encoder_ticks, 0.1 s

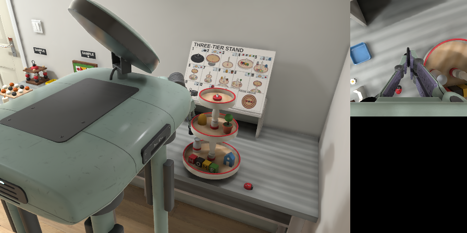R joints -70 96 70 130 88 83 -41, 659 -12 140, 37 -15 -92, -37 -93 0, 5. Torso joints 619. Base. Camera -427 -422 816, 79 36 -49, 42 -91 1
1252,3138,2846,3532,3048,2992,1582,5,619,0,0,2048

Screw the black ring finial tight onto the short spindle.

1263,3177,2759,3500,2957,3034,1598,0,618,0,0,2048
